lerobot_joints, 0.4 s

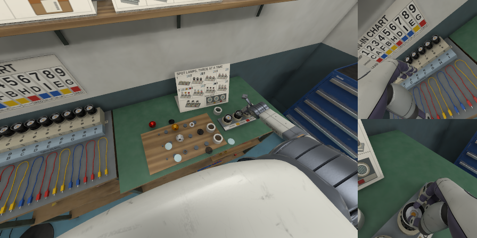R joints -19 55 7 85 26 -44 87, 441 -628 81, 34 16 -93, 34 -94 -4, 8, tips 15 30 125, 15 61 125, 7 44 68, -10 42 60, -21 40 55. L joints -13 64 43 122 71 -90 13, 412 469 401, 0 0 -100, -100 0 0, 96, tips 15 12 123, 21 -106 124, 4 -106 125, -13 -107 122, -28 -104 102. Torso joints 845. Base. Head -22 55. Camera 117 -27 746, 53 -21 -82, -37 -93 0
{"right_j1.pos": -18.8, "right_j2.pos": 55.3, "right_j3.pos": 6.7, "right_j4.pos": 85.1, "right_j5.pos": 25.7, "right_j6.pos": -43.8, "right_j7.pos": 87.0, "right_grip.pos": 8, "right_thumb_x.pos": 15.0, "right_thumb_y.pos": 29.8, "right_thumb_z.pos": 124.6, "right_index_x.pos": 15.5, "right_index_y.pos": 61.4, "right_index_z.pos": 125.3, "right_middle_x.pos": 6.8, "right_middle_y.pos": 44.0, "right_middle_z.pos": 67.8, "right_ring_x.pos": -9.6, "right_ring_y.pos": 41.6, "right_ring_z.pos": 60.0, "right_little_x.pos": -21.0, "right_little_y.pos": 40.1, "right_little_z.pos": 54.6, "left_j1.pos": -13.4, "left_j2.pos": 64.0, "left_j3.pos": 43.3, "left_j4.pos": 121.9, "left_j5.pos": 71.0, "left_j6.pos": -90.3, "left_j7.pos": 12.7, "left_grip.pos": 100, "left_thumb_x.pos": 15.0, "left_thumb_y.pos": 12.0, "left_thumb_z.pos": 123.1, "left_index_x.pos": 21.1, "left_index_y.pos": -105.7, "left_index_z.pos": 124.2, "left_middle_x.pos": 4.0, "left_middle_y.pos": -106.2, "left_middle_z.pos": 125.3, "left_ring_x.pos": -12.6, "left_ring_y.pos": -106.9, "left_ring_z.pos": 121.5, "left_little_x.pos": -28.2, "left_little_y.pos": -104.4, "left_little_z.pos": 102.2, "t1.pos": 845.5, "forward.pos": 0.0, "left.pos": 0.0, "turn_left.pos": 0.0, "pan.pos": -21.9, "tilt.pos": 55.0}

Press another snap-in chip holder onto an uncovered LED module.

{"right_j1.pos": -19.4, "right_j2.pos": 56.0, "right_j3.pos": 7.5, "right_j4.pos": 86.1, "right_j5.pos": 26.4, "right_j6.pos": -44.5, "right_j7.pos": 87.1, "right_grip.pos": 17, "right_thumb_x.pos": 15.0, "right_thumb_y.pos": 24.9, "right_thumb_z.pos": 124.5, "right_index_x.pos": 15.4, "right_index_y.pos": 68.6, "right_index_z.pos": 125.2, "right_middle_x.pos": 5.8, "right_middle_y.pos": 44.9, "right_middle_z.pos": 72.3, "right_ring_x.pos": -9.5, "right_ring_y.pos": 40.2, "right_ring_z.pos": 65.9, "right_little_x.pos": -21.0, "right_little_y.pos": 40.1, "right_little_z.pos": 57.6, "left_j1.pos": -13.4, "left_j2.pos": 64.0, "left_j3.pos": 43.3, "left_j4.pos": 121.9, "left_j5.pos": 71.0, "left_j6.pos": -90.3, "left_j7.pos": 12.7, "left_grip.pos": 100, "left_thumb_x.pos": 15.0, "left_thumb_y.pos": 12.0, "left_thumb_z.pos": 123.1, "left_index_x.pos": 21.1, "left_index_y.pos": -105.6, "left_index_z.pos": 124.2, "left_middle_x.pos": 4.0, "left_middle_y.pos": -106.2, "left_middle_z.pos": 125.3, "left_ring_x.pos": -12.6, "left_ring_y.pos": -106.9, "left_ring_z.pos": 121.5, "left_little_x.pos": -28.2, "left_little_y.pos": -104.3, "left_little_z.pos": 102.2, "t1.pos": 845.5, "forward.pos": 0.0, "left.pos": 0.2, "turn_left.pos": 0.0, "pan.pos": -21.9, "tilt.pos": 55.0}
